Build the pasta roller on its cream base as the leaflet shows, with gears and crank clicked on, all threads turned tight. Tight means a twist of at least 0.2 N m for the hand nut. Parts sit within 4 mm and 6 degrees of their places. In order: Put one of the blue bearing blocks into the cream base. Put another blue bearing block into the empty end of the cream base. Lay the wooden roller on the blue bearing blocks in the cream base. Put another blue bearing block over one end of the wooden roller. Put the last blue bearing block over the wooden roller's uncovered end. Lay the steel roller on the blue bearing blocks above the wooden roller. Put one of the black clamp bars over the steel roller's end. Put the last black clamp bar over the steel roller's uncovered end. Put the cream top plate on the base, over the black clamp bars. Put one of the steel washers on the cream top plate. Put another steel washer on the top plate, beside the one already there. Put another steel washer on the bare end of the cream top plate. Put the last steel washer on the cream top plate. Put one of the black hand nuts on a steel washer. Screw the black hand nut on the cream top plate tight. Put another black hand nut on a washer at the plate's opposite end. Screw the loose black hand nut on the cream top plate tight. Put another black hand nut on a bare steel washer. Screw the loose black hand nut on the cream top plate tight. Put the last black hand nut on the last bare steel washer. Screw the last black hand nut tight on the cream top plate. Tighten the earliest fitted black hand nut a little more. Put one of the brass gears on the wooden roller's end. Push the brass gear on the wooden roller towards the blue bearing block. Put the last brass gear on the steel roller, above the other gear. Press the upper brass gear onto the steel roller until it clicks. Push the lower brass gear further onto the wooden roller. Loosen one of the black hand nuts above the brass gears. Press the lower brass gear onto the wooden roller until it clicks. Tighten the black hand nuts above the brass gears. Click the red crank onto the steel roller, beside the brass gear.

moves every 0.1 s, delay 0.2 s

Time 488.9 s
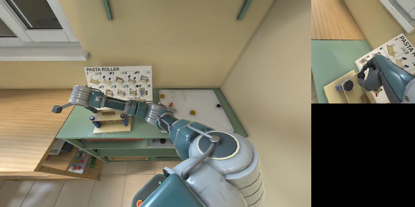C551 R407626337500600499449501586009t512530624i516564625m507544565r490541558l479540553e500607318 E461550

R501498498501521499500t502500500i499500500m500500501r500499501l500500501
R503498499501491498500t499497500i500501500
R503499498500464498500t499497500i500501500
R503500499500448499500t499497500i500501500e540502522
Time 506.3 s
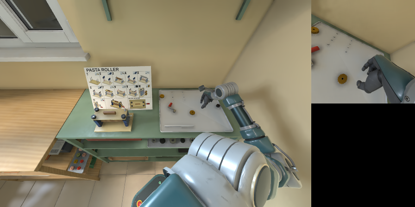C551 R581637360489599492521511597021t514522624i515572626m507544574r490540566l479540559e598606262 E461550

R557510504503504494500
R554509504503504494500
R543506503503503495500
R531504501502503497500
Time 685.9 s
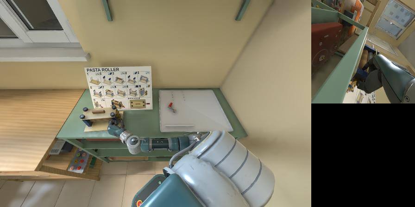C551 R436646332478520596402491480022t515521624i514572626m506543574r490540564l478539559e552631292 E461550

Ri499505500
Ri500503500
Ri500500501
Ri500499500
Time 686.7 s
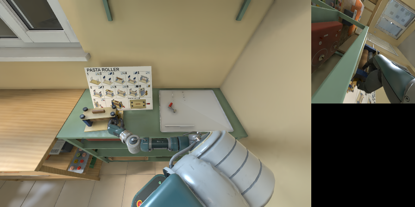C551 R436646333479520596402491480025t515521624i514578626m506544574r490540566l478539559e552631291 E461550

R498499495t500504500i501493499
R499500495t501510500i501488499
Rt500511500i500486500
Rt500510500i500488500
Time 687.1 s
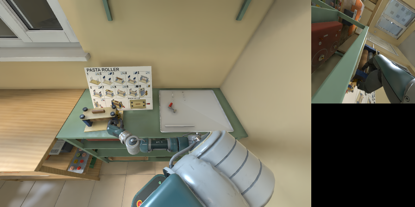C551 R436646332480520596402491481021t515522624i515573626m506544574r490540566l478539559e551631290 E461550

Rt500503499i500496499
Rt502517495i503484494m500500498r500501498l501501498
Rt504532486i506471485m500500497r500500497
Rt506542477i509462477l501500497
Ri508463477m500500497r500500497l500500497
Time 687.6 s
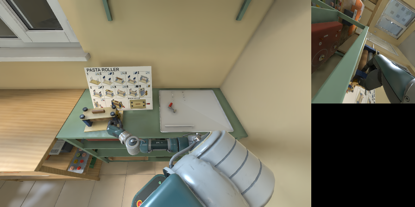C551 R436646332480520596402491481005t515532624i516561625m506544574r490540566l479539559e551632290 E461550

Rt506542476i509462476m500500497r500500497
Rt506541477m500500497r500500497l500500498
Rm500500497r500500497l501501498
hold
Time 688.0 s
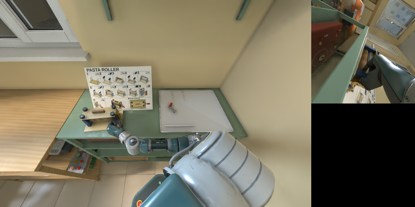C551 R436646332480520596402491481003t515534623i516560624m507544570r490540561l479540555e551632290 E461550

Rt506539479i508463478m500500497r500501497l500501498
hold
Rt506538480i508464479m500500497l500500498
Rt505537480i507465480m500500497r499501499l500501499
R500499497t505537481m500501498l500501499
R503499496i507466481r499501499
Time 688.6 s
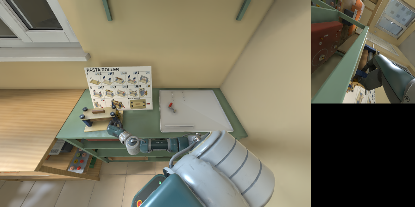C551 R436646332480520596402491481003t515534624i516560624m507544565r491541557l479541552e551632290 E461550

R507499495m500501499r500502499
R511499494t505535482
R514499492t505532484i507466482
R517499490500500500500t504527487i506465483
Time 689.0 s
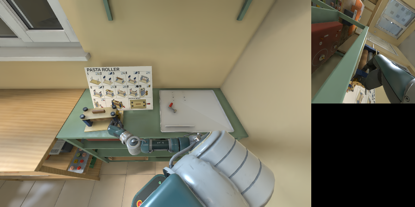C551 R438646331480520596402491481002t515536623i516562625m507545563r490542556l478542551e553631289 E461550

R520499489t504524487i507462482
R521499488t503520489i507458481
R522499488i507453480
R523500491t503515491i510444473
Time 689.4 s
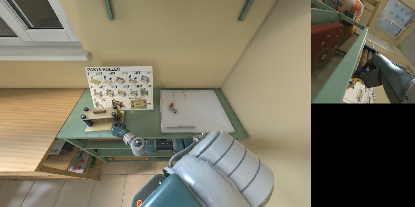C551 R443646329479520596402491481000t516550618i515576627m507545562r490543556l478542551e559630288 E461550

R523501496t501508495
R514501496t502512493i509458475
R505501498t502511494i509459477
R500500498t497478511i500497500m499498512r500497510l501497508
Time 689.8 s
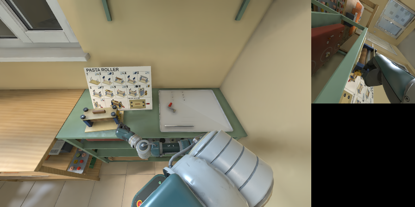C551 R450646327479520596402491481000t518558613i515562625m507545562r490543556l478542551e564628288 E461550

Rt499492507i503484495m499498510r500497508l501498507
Rt497479510i500497500m500499510r500498508l500498507
Rm500500502r500500502l500500502
Rt498486503i499504501m500500502r500500502l500500501
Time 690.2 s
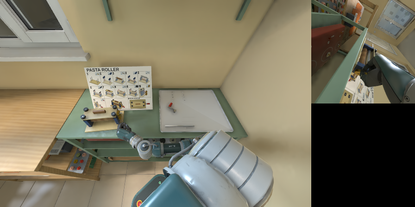C551 R451646327479520596402491481000t517548621i516557625m506543572r490540564l479539558e566627287 E461550

Rt499487501i499510500
Rt500485500i499514500
Rt500483500i499517500
Rt501482500i500518500
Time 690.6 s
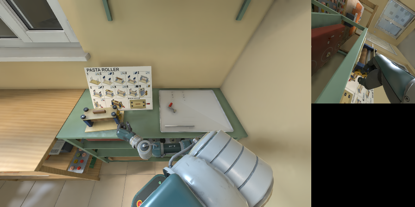C551 R451646327479520596402491481008t515530625i515563625m506543574r490540566l479539559e566627287 E461550

Rt500487500
hold
hold
Ri500501500
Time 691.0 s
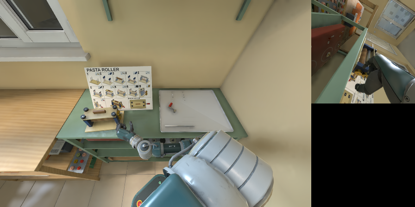C551 R451646327479520596402491481037t515511625i515583626m506543574r490540566l479539559e566627287 E461550

hold
R498500498t500498500i500502500
R493500497501499500500t500492500i500508500
R488500496t500489500i500511500
R485501495501498500500
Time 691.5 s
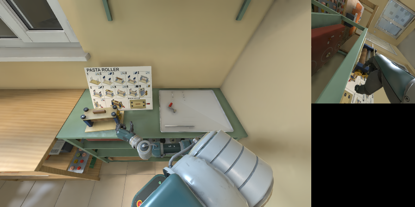C551 R450646326479520596402491481041t515508625i515585626m506543574r490540566l479539559e566627287 E461550

R485501495501498500500
R485501496501498501500
R485501497501498501500
R485501500501498500500
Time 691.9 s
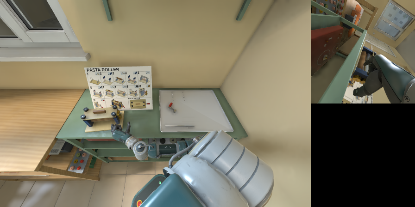C551 R444647325477518596403491478056t515498625i515595626m506543574r490540566l479539559e561630286 E461550

R485500503
R487500506501499500500
R489500509
R491500511
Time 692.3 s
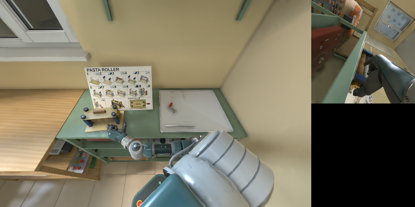C551 R437647326475517595403491476056t515498625i515595626m506543574r490540566l479539559e556632287 E461550

R493500510
R496499506
hold
hold
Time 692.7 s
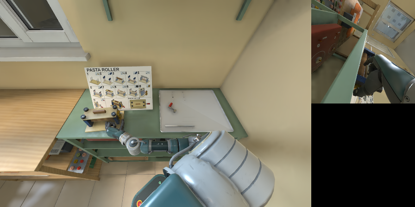C551 R434647330474516595403491476056t515498625i515595626m506543574r490540566l479539559e552632289 E461550

hold
R500500499
R500500501
R499500503
R499499503
R499499503
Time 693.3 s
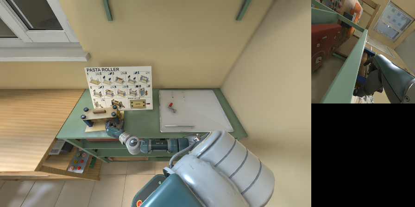C551 R434647331474516595403491475056t515498625i515595626m506543574r490540566l479539559e552632289 E461550

R500499503
R500500503
R500500503
R500500503
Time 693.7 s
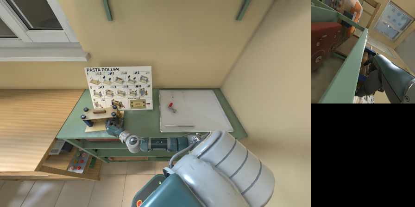C551 R433647333474516595404491475056t515498625i515595626m506543574r490540566l479539559e551632290 E461550

R500499504
R500499499
hold
Ri500499500
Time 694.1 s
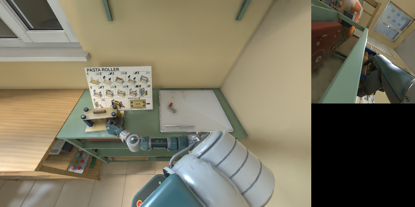C551 R433647334473516595404491475056t515498625i515596625m506543574r490540566l479539559e551631291 E461550

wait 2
R500500499
R500500500
R500500502
R500499503
R502497503
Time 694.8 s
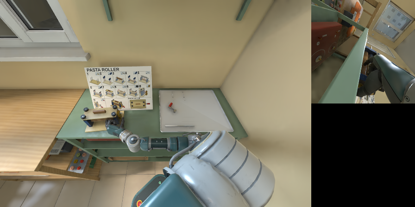C551 R433647333474516595404491475056t515498625i515596625m506543574r490540566l479539559e551631291 E461550

R503496503i499498501
R503496503
R503496503i499495501
R503496503
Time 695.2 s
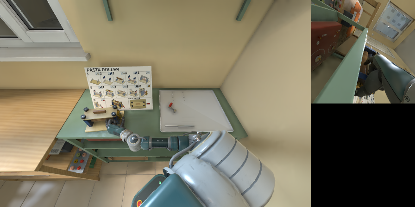C551 R434647334473516595404491475058t515498625i515598625m506543574r490540566l479539559e552631291 E461550

R503496503i501493501
R504497503i501493501
R503498503i501493501
Ri501494501
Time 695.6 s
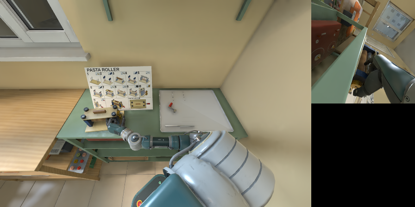C551 R435645335473516595404491474057t515498625i514598625m506543574r490540566l479539559e553630292 E461550

Ri502494501m500501500
hold
hold
R501498498t500494499i502501501m500500501
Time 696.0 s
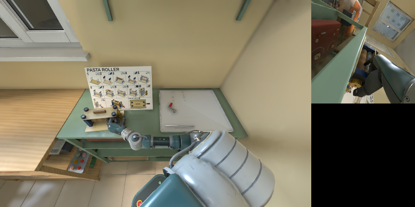C551 R436644335473516595404490475057t515498625i514596625m506544574r490540566l479539559e554630293 E461550

R502496495t500490499i502506500
R501497495i501508499
Ri500507498
R499499497i499503499
R499500498500501499500i499502499
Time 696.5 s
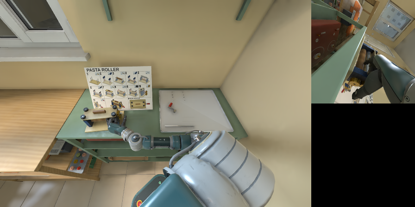C551 R436643334474516595404491475068t515489623i516602625m506544575r490540566l479539559e554630292 E461550

R494502499498502498500
R489504500495504497500
R489507499496503497500
R492508498
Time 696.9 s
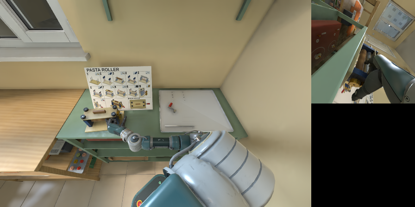C551 R435644334476518595403492477070t515488623i515603625m506544575r490540566l479539559e553630292 E461550

R496507503
R498503508i501504499
R500499509
R500498508i500504499
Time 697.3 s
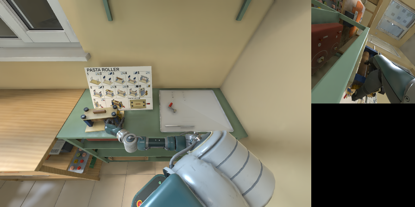C551 R432647334478522595402493479070t515488623i515603625m506544575r490540566l479539559e548632292 E461550

R500497507i500502499
R500497507
R500496507
R500495506i499498501
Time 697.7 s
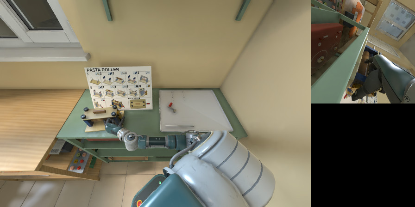C551 R432647335477522595403493478072t515488623i516607623m506544575r490540566l479539559e549631293 E461550

R501496507
R501497507i499496501
Ri499495502
Ri500494502
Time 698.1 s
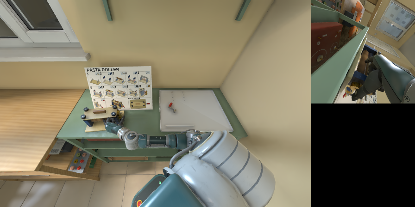C551 R432645335477522595403493478073t515488623i515609622m506544575r490540566l479539559e549631294 E461550

hold
Ri502493503
hold
R501499505i502492503
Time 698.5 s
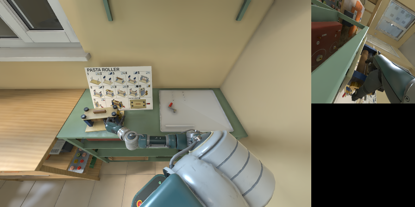C551 R433645336477522595403493478073t515488623i513608622m506544575r490540565l479539559e549631294 E461550

R502500501r499500502
R502500496i502492503
R501500495502501502500
R499500495504500505500i503494502
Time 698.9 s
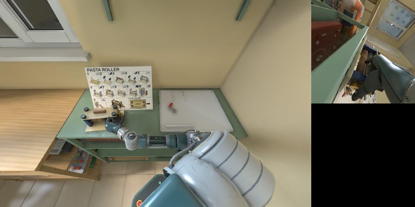C551 R433644335477521595403493478072t515488623i514606623m506544575r490540566l479539559e550631294 E461550

R498500497504500504500r500500499
Ri501499500
Ri500501500
Ri500502499
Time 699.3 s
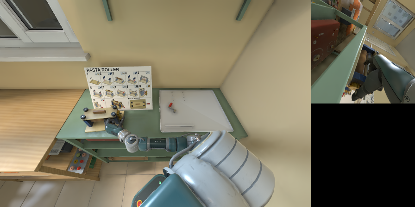C551 R433644334477517596403489478069t515488623i517600626m506544575r489540567l479539559e550632289 E461550

Ri500502499
R499501500i499502499
R498503502500499501500t500502501i499503499
R500504502t500503501i499500500m500500499
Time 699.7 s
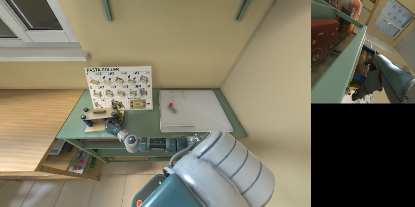C551 R433644334477516596403489478068t515488623i517600626m506544575r490540566l479539559e550633289 E461550

R502506501t500510503i500491502m500500498r500501498l500500499
R502507501t500523504i501476503m500500497r501500497l501500497
R503506501t501532503i502466502m500500497
R504501502t502544499i504452497m500500497r500500497l501501497
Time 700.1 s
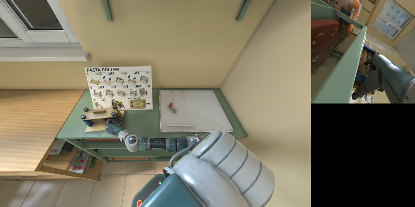C551 R432646334475516596403488477065t515492624i514601625m506544574r490540566l478539559e550633289 E461550

R503497504t503539498i504458496m500500497r500500497l501501498
R501495507t504544495i505457492m500500497r500500497l500500498
R500494509m500500497r500500497l500500498
R500497508t500499496i498516497m500500506r500501504l500499505
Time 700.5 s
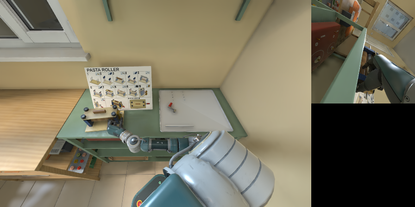C551 R434647333473516595404488475037t514508627i515577628m506544570r490540562l479540555e551632290 E461550

R499501508t499500495i497524497m500500506e497500502
R498504506t499492494i496536496e497500501
R499505504t500497496i497525497m500500502r500500502
R501501502t500493499i498520496
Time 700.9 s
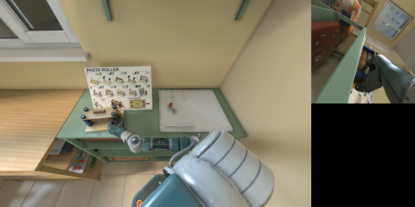C551 R435646333474516595404488476032t515511625i516572625m506544573r491540564l479539558e552632290 E461550

R502497500t500497502i499509499
R502494499t500499503i500500502
R502494499i501488504
R502494500t500510501i502478504m500500499l500500499
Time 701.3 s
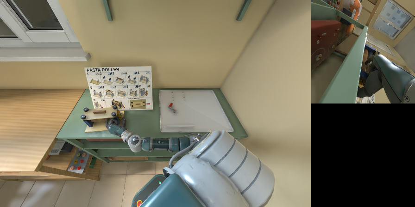C551 R436647334476516596403488477053t515504622i513602621m506544575r491540566l479539560e553631289 E461550

R501495500t501525498i503467500m500500497r499500498l500500498
Rt503539492i505455493r500500497l500500497
R501500502t500492500i501502500m500500501r500500501l500500501
Rt500487500i501513501r500500502
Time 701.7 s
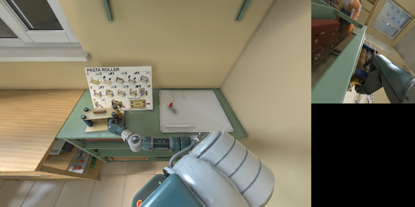C551 R436644334475516596403488477035t515514624i514585625m506544573r490540565l479539559e554631290 E461550

Rt499483500i500521501
Rt500492500i501514500
R499501500t500499500i502509499
R500500496t500499500i502508499
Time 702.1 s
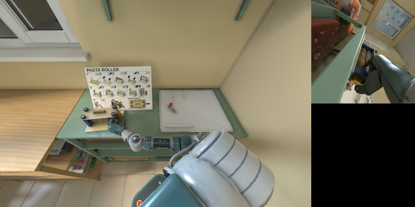C551 R437644334475516596403488477043t515507624i514586626m506544574r490540566l479539560e554631290 E461550

R500498492i501505499
R500498493i500498500
Ri499494501
Ri499494501
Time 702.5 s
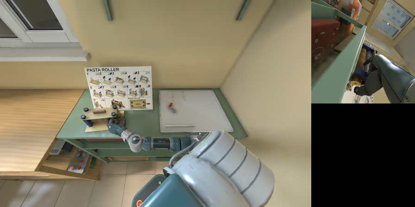C551 R437644333476516596403488477051t515504624i516597624m506544574r490540566l479539560e554631289 E461550

hold
R497500499
R496501499500501499500i500499500
R497501499
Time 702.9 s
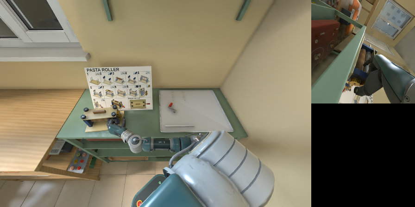C551 R437644333476516596403488478049t515503624i515591625m506544574r490540566l479539560e554631289 E461550

hold
hold
hold
R500501502500499500500
R501502505501498501500
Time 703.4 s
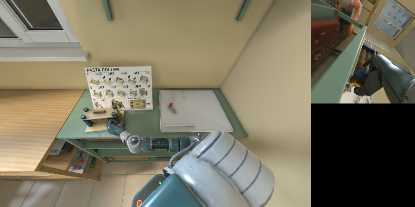C551 R436644333477516596403489478048t515503624i515590625m506544574r490540566l479539560e553632289 E461550

R502504505
R503506502
R503506501
R502506501
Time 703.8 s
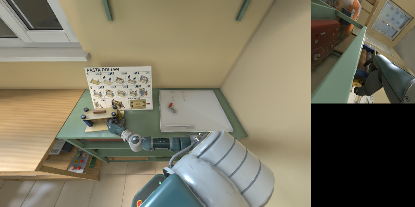C551 R436645334474516595404488476049t515503624i514592625m506544574r490540566l479539560e554631290 E461550

R502505502i501496501
R502504502i501495501
R503501502i501494501
R503498502
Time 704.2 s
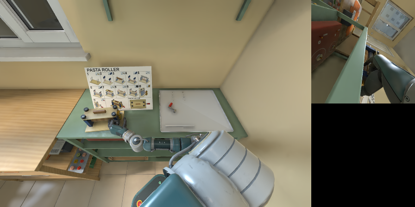C551 R437648334474516595404488476050t515503624i515594625m506544574r490540566l479539560e555631289 E461550

R503496502i501493501
R503495502i500492500
R503495503
R503495504i499493500
